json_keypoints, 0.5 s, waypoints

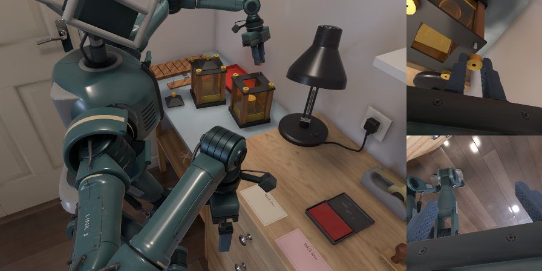R 269 -349 1033, 0 -1 -100, 0 -100 1, 110. L 551 365 1002, 19 -26 -95, 82 58 1, 21. Base. Camera 191 -708 1597, 9 74 -67, 99 -13 0
{"right": {"points": [269.7, -348.0, 1152.8, 269.1, -283.7, 1032.4, 269.3, -413.7, 1033.2]}, "left": {"points": [528.2, 395.5, 1115.7, 567.5, 376.3, 1002.1, 534.2, 352.9, 1001.9]}, "base": [0.0, 0.0, 0.000]}

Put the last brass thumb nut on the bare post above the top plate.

{"right": {"points": [269.3, -348.6, 1153.3, 269.2, -283.6, 1033.3, 269.3, -413.6, 1033.3]}, "left": {"points": [530.4, 393.5, 1105.0, 567.3, 372.5, 991.4, 538.8, 352.6, 991.2]}}
